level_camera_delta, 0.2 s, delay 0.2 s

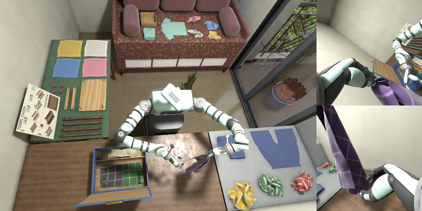R 294 1307 219, 78 59 21, 26 0 -96, 28, tips 13 20 104, 17 60 105, 4 62 105. L 399 1048 207, -45 86 -24, 84 50 20, 0, tips 12 -34 106, 21 -40 105, 4 -42 106. Base. Camera 1580, 8 89 45, 100 -9 0

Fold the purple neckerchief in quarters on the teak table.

R539507509500500500504t500496500i500501500m500499500 L500500500t503479491i495510495m500508496 B500500500
